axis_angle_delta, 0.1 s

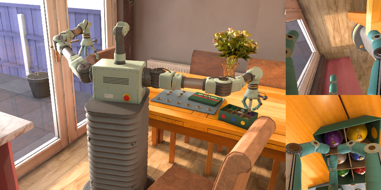R 190 -785 865, 1 -6 -100, -23 97 -6, 18, tips 0 -17 132, 15 9 132, -15 8 132. L 520 391 1043, 0 0 -100, 0 -100 0, 142, tips 0 82 147, 71 -41 147, -71 -41 147. Base. Camera -1516 -424 1619, 91 17 -38, 19 -98 1

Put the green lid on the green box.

right position: 2.8 2.6 3.8; rotation: 0.11 0.01 0.99 5.0; gripper: 2.6; thumb: 0.0 -0.4 0.0; index: 0.3 0.2 0.0; middle: -0.3 0.2 0.1
left position: 0.0 0.0 0.0
base: 0.0 0.0 0.0
